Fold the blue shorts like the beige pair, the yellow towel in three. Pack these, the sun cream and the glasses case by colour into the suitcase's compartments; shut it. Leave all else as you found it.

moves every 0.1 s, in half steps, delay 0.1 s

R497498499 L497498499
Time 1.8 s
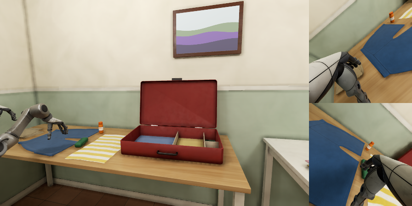C508 R321592533500600500537500593104t509490633i525612635m507613635r489613631e304576429 L197573570500600500463500407104t509510633i525388635m506387635r489387631e151591511

B503497501
B509490503
L500500500 B518481505
B527472508
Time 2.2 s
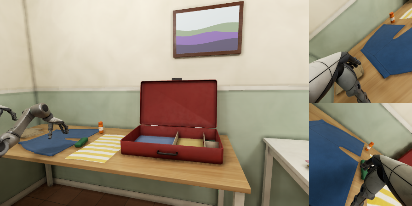C508 R322592534500600500537500593104t509490633i525612635m507613635r489613631e306576430 L198573571500600500463500407104t509510633i525388635m506387635r489387631e153591511

B535463510
B541457512
B545454513
B546452514
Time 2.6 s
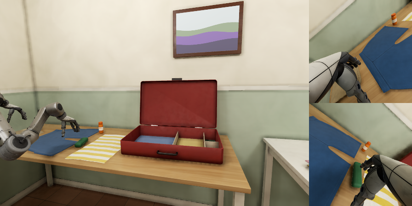C508 R341592547500600500534500594104t509490633i525612635m507613635r489613631e325576441 L216573580500600500466500406104t509510633i525388635m506387635r489387631e169591518

B545453513
B542456512
B537462511
B529469509
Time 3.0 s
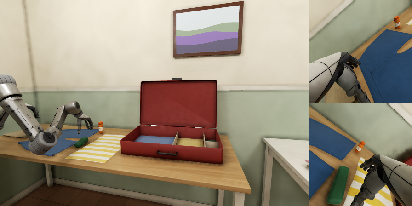C508 R359592561500600500531500595104t509490633i525612635m507613635r489613631e349576456 L233573590500600500469500405104t509510633i525388635m506387635r489387631e191591527

B521477507
B512487504
hold
hold
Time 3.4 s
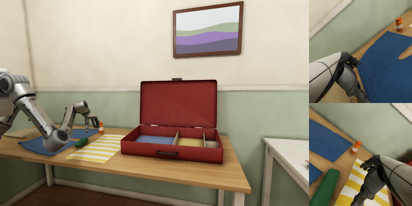C508 R370593569500600500529500596104t509490633i525612635m507613635r489613631e362577464 L243573596499600500471500404104t509510633i525388635m506387635r489387631e202591532

hold
hold
hold
hold
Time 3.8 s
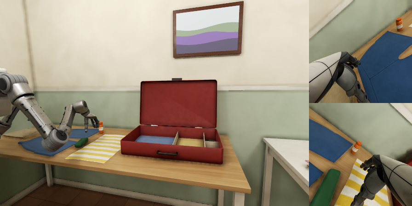C508 R369592569500600500529500596104t509490633i525612635m507613635r489613631e362576464 L243573595500600500471500404104t509510633i525388635m506387635r489387631e202591532

hold
hold
hold
hold
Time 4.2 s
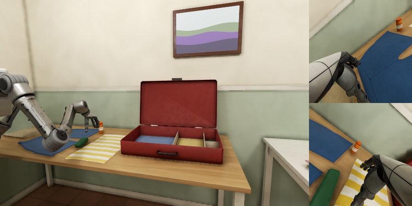C508 R369592569500600500529500596104t509490633i525612635m507613635r489613631e362576464 L243573595500600500471500404104t509510633i525388635m506387635r489387631e202591532

R481494507t500501500i500499500m500498500r500498500 L498502510500498500500t500498500i500502500m500502500r500502500
R462488517t501505501i500495501m500495500r500495500 L495504521500496500500t501495501i500505501m500505500r500505500
R445484525t501508500i500492500m500492500r500492500 L493506530500496500500t501492500i500508500m500508500r500508500
R438482529t502510500i500490500m500490500r500490500 L491508536500494500500t501491500i500509500m500510500r500510500
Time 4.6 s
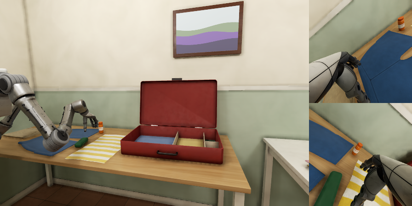C508 R365591571500600500529500596099t509493634i525608636m506609635r489609631e361577467 L243574598499600500473500404099t509506634i525392636m506391635r489390631e202591533

R432482534t502510500i500490500m500489500r500490500 L493510539502494499500t502490500i500510500m500511500r500511500e479494526
R428482540t502510500i500490500m500489500r500490500 L493512544502494499500t502490500i500510500m500511500r500511500e462492535
R425484547t502510500i500490500m500489500r500489500 L493514548502492499500t502490500i500510500m500511500r500510500e454488541
R426486553t502510500i500490500m500490500r500489500 L495516552501492497500t502489500i500510500m500511500r500510500e454486543
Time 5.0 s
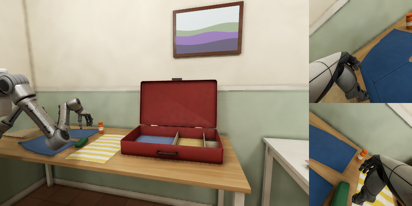C508 R351588579500600500529500596072t511506634i525595636m506595635r489596631e357580478 L242576607499600500477500403072t511494634i525405636m506405635r489404631e198590538

R430488557t502511500i500490500m500490500r500489500 L496520554499492498500t502489500i500510500m500511500r500511500e449482546
R436490559500498500500t500505500i500498500m500499500r500495500 L496520555502492499500t500495500i500503500m500501500r500506500e461482542
R451492558t501516498i499492499m500495499r500496500 L501522555502492499500t501484498i500509499m500504499r500504500e481486530
R469494558t500499500i500497500m500497500 L504524554502492499500t500501500i500502500m500502500
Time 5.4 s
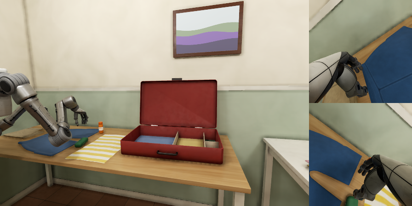C508 R338586592500600499528501596053t513517634i525586636m506587635r489585631e351581494 L241580619500600500483500402052t513483634i525415636m506414635r489415631e189586547

R487498558t500499500i500499500m500499500 L509526554502492499500t499500500m500501500
R498502559503498501500t499495501i501501500m500499500 L511528553502492499500t499505501i500499500m500501500
R506508566m500499500 L513530552502494499500m500501500
R511514571502498499500 L513532552502494499500
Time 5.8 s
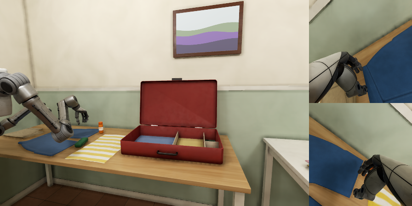C508 R335586604500600499528501596048t513519634i525583635m506584635r489583631e348579505 L243586630500600499488499401048t513481634i525418635m506416635r489417631e190584552

R513520576 L513532552502494499500
R513524580502498499500 L513532549502494499500
R517528583503498501500 L512534546502494499500e500486527
R519532582503498501500 L513534543e495484530
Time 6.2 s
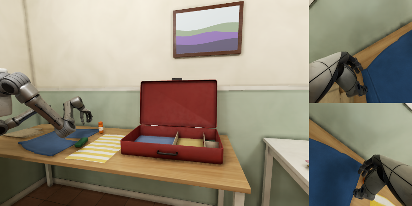C508 R338591621500600499526501596048t513519634i525582635m506583635r489583631e347575516 L246593641500600499492499400047t513481634i525418635m506417635r489417631e193582556

R519534582 L510534542502496499500e492482529
R519534582504498498500 L510532538502496499500e501484524
R519534578504496498500 L508532534502496499500e507488519
R521534572 L509530531502496499500
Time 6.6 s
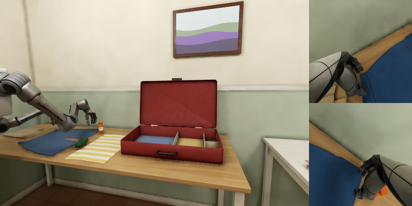C508 R342598636500600499525501597048t513519634i525582635m506583635r489583631e345569527 L248600649500600499495499400047t513481634i525418635m506417635r489417631e192579561

R521532568 L509526527
R518530563 L509524522
R515526553503498501500 L507520519
R513522543 L504516513502498499500
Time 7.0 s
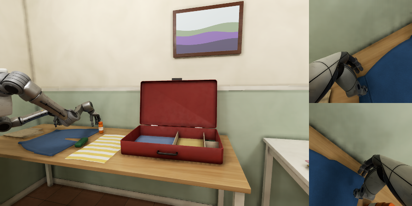C508 R346606652500600499524501597048t513519634i525582635m506583635r489583631e342562539 L250606656500600499497499400047t513481634i525418635m506417635r489417631e195577564

R508512525 L501508506
R504502507504500498500 L501502502
L499498498
hold
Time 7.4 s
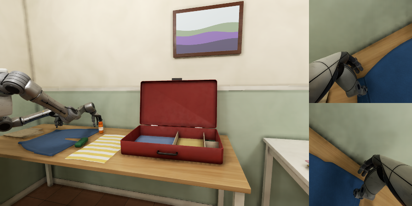C508 R348608657500600500523500597048t513519634i525582635m506583635r489583631e340557544 L251608658500600500498500400047t513481634i525418635m506417635r489417631e196577565

hold
hold
R498498496 L499498498
hold
hold
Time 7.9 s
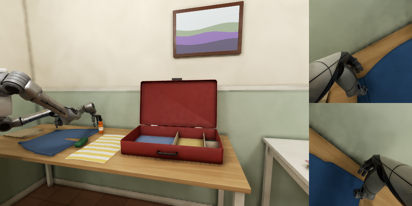C508 R348608657500600500523500597048t513519634i525582635m506583635r489583631e340558544 L251608658500600500498500400047t513481634i525418635m506417635r489417631e196577564

R500496496
hold
hold
R499504498 L500504496
R499512498 L500510496
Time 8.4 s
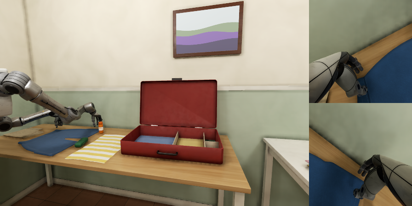C508 R348608657500600500523500597048t513519634i525582635m506583635r489583631e340558544 L251608658500600500498500400047t513481634i525418635m506417635r489417631e196577564

R499518498 L501518493
R500520500 L501520493
R502522499 L503522492
R499522498500500500500 L501522493
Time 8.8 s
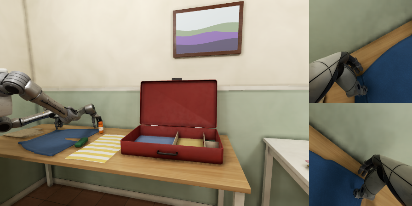C508 R348612657500600500523500597048t513519634i525582635m506583635r489583631e339558544 L251612657500600500498500400047t513481634i525418635m506417635r489417631e196578563

R499520498 L501520493501500502500
R499514498 L499514494
R499506498 L500508496
hold
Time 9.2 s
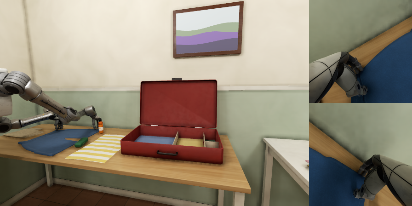C508 R348617657500600500523500597048t513519634i525582635m506583635r489583631e337558545 L251616656499600500498500400047t513481634i525418635m506417635r489417631e197579561

hold
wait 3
R499500498 L499500498
R499502498
R498504496 L499502498
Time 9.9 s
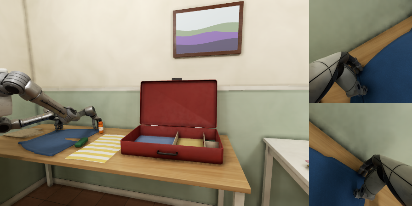C508 R348617657500600500523500597048t513519634i525582635m506583635r489583631e337558545 L251617656500600500498500400047t513481634i525418635m506417635r489417631e197579561

R500504496 L499502498
R500504496 L499502498
R499502498 L501504497
L501504497
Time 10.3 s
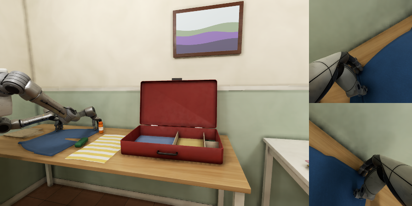C508 R348618657500600500523500597048t513519634i525582635m506583635r489583631e337558545 L251618656500600500498500400047t513481634i525418635m506417635r489417631e197579561

R498500496 L499504498
R498500496 L499504498
R498502496 L499506498
L499506498
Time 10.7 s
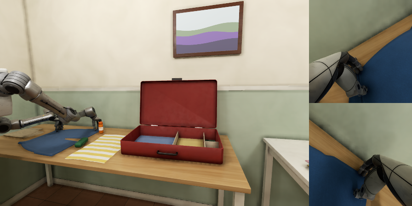C508 R348619657500600500523500597048t513519634i525582635m506583635r489583631e336558545 L251619656500600500498500400047t513481634i525418635m506417635r489417631e197579561

R499500498 L499506498
R499500498 L498506496i500499500
R499502498 L498506496
Li500499501
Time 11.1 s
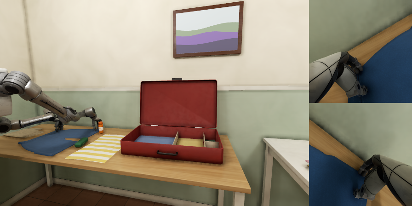C508 R348619657500600500523500597048t513519634i525582635m506583635r489583631e336558545 L252620656500600501498501400047t513481634i525418635m506418635r489417631e197579561

L499506498
hold
Lm500499501
Rt500501500
R499502498 Li501498500
hold
R499504498
Li500498500
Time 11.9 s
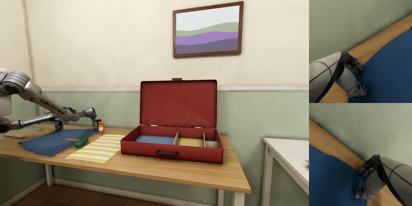C508 R348620657500600500523500597047t513519634i525582635m506582635r489583631e336558546 L251620656500600501498501400047t513481634i525418635m506418635r489417631e197579561

hold
Rm500501501 Li500498500
hold
Lm501499501
Li500497501
Rt500502500
Ri500499500m500499500r500498500 Lt500498500i500500501m500501500r500502500
Rt501505500i500496500m500495500r500495500 Lt501495500i500504500m500505500r500505500
Rr500495500 Li500506500
Rt501505500i500496500m500495500r500495500 Lt501495500i500506500m500505500r500505500
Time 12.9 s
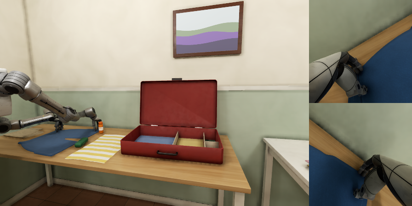C508 R348620657500600500523500597047t513518634i525582635m506582635r489582631e336557546 L252619656500600501498501400046t513481634i525418636m507418635r489418631e197579561

R500506496t501505500i500496500m500495500r500495500 Lt501495500i500506500m500505500r500505500
R500504496i500496500m500495500r500495500 Li500507500m500505500r500505500
Rt501505500i500496500m500495500r500495500 L498506496t501495500i500507500m500505500r500505500
Rt501506500i500496500m500495500r500495500 Lt501494500i500507500m500505500r500505500
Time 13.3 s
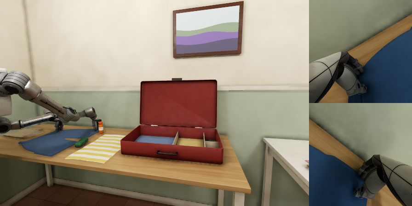C508 R348620657500600500523500597039t514521634i525576635m506575635r489575631e336558546 L252619656500600501498501400037t514477634i525424636m507424635r489424631e197579561

Ri500496500m500495500r500495500 Lt501494500i500507499m500505500r500505500
Rt501507500i500496500m500495500r500495500 Lt501494500i500508499m500505500r500505500
Rt501507500i500496500m500495500r500495500 L499506498t501493500i500507500m500505500r500505500
Rt501507499i500496500m500495500r500495500 Lt501493500i500505500m500505500r500505500
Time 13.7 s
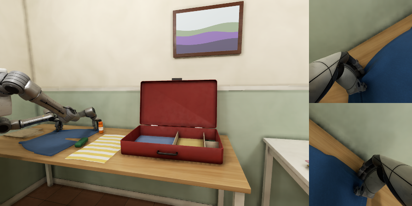C508 R348620657500600500523500597029t514524635i525571635m506569635r489568631e336558546 L252619656500600501498501400026t515473635i525432635m507431635r489431631e197579561

Rt501508499i500496500m500495500r500495500 Lt501492499i500506500m500505500r500505500
Rt501508499i500496500m500495500r500495500 Lt502491499i500507499m500505500r500505500
Rt501506500i500496500m500495500r500495500 Li500506500m500505500r500505500
Rt501506500i500496500m500495500r500495500 Lt501493500i499506500m500505500r500506500
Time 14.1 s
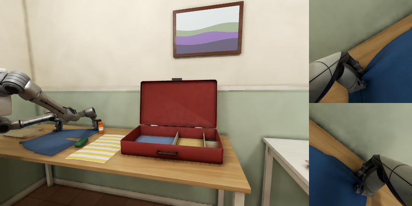C508 R348620657500600500523500597020t515529634i525566635m506563635r489562631e336557546 L252619656500600500498500400016t515469635i525438636m507436635r489437632e197579561

Rt501506500i500496500m500495500r500495500 Lt501493500i499506500m500505500r500506500
Rt501507500i500496500m500495500r500494500 Lt501493500i500507499m500506500r500506500
Rt500502499i500495500m500494499r500494500 Lt501496499i500506498m500506500r500506500
Ri500495500m500493499 Lm499506500
